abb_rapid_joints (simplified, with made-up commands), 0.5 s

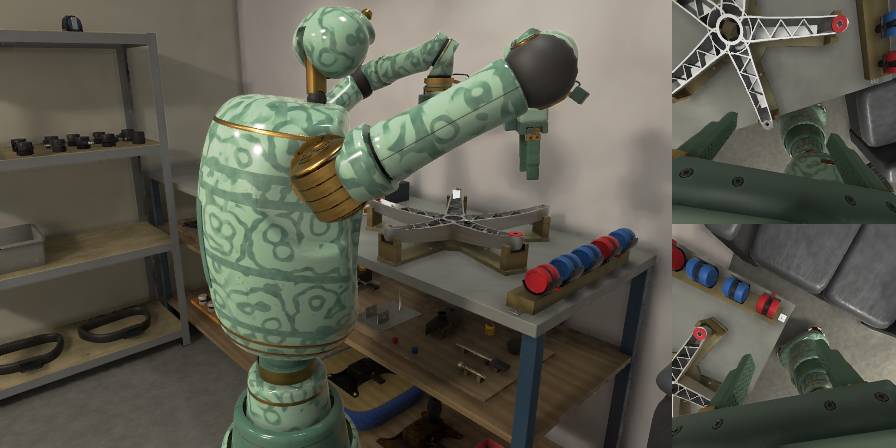R joints 130 23 -99 93 -103 113 -129, 477 -83 308, 7 -3 -100, -34 -94 0, 75. L joints 134 51 -96 113 164 -126 107, 402 224 323, 0 0 -100, -3 -100 0, 110. Torso joints 299. Base. Camera -32 -969 495, 14 95 -29, 99 -15 -2
T_ROB_R: MoveAbsJ [130.0,22.6,-98.7,92.8,-103.0,113.2,-128.6], v10, fine, tool0;
T_ROB_R: g_MoveTo 75.0;
T_ROB_L: MoveAbsJ [134.2,50.7,-95.9,113.1,163.7,-125.9,106.5], v10, fine, tool0;
T_ROB_L: g_MoveTo 110.0;
Set_torso [299.2];
Set_base [0.0,0.0,0.0];

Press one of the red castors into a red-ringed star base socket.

T_ROB_R: MoveAbsJ [121.1,16.0,-101.9,92.2,-112.4,106.7,-98.9], v200, fine, tool0;
T_ROB_L: MoveAbsJ [134.1,50.7,-95.9,113.0,163.5,-125.9,106.4], v10, fine, tool0;
